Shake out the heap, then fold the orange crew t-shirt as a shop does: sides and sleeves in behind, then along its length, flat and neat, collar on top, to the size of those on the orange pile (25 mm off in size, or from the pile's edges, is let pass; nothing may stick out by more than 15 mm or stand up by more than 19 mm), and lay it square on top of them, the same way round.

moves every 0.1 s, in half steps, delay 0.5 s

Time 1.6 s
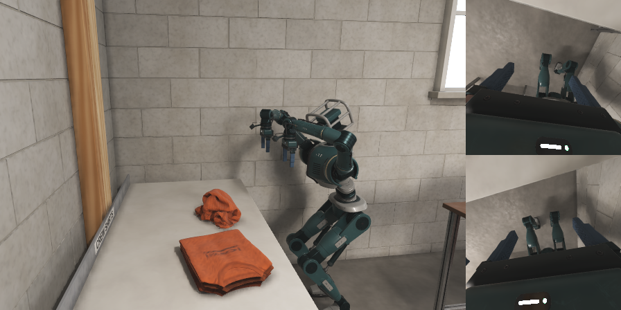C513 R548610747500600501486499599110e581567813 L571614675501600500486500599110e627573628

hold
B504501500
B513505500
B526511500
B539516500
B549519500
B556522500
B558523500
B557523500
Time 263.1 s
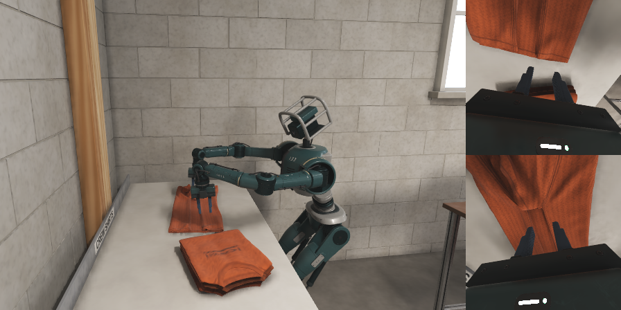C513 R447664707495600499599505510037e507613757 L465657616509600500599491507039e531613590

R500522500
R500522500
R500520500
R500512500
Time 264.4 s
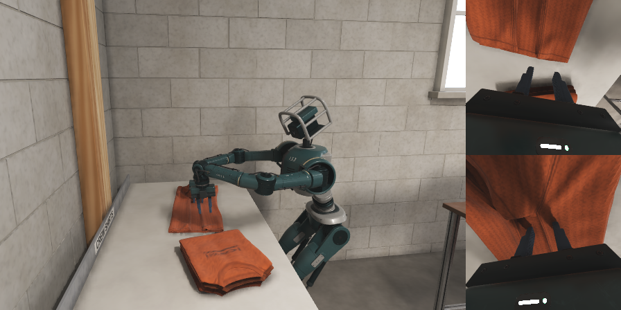C513 R448680706495600499599505510037e507622756 L465657616509600500599491507039e531613590

R503500501e499496503
R502500499500500500495e501500502
R503500501e502502504
R504500500500500500495
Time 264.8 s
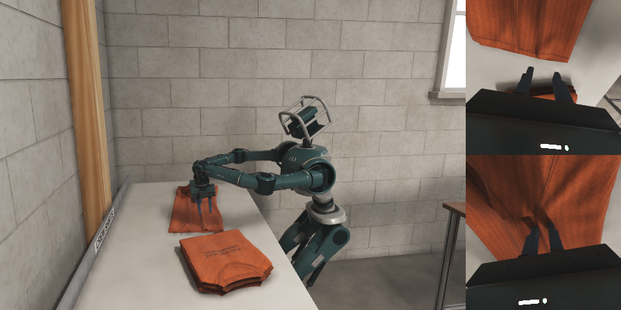C513 R448680706495600499599505511018e507622757 L465657616509600500599491507039e531613590

hold
hold
hold
hold
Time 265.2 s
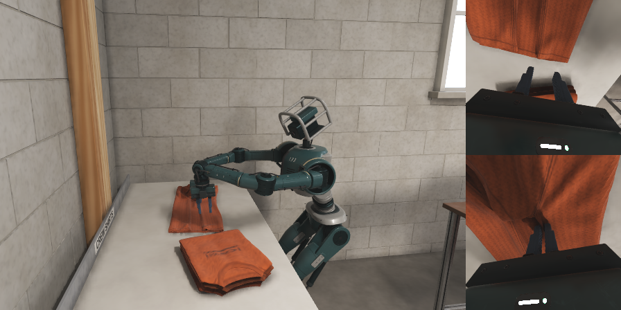C513 R449680706495600500599505510004e507621758 L465657616509600500599491507039e531613590

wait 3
R506496499
R511490499
R512486501
R512488501
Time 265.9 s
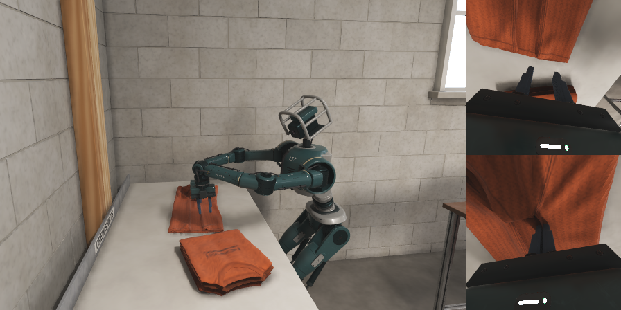C513 R449680706495600500599505510002e507621758 L465657616509600500599491507039e531612590

R511488499
R512488501
R516494501
R519500502
R521504502
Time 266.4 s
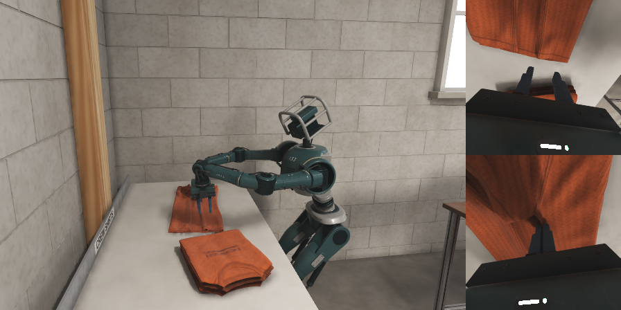C513 R451678706495600500599505510002e507621760 L465657616509600500599491507039e531612590

R521504502
R521504502
R521502501
R512502501
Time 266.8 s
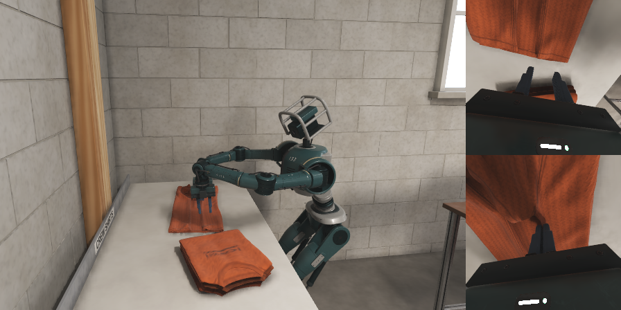C513 R454676706495600500599505510002e508620762 L465657616509600500599491507039e531612590

R504500500
hold
R500500500
hold
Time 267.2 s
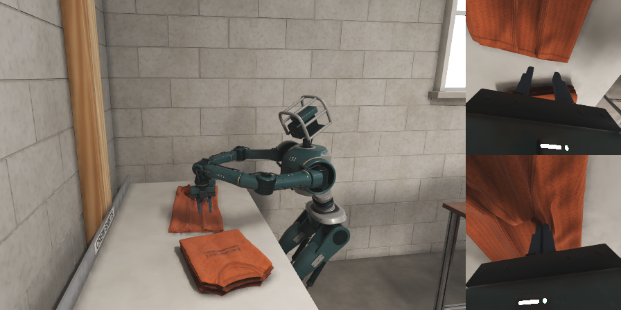C513 R458677707495600500599505510002e509620765 L465657616509600500599491507039e531612590

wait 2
R507488501
R514476502
R519468502
R520470503
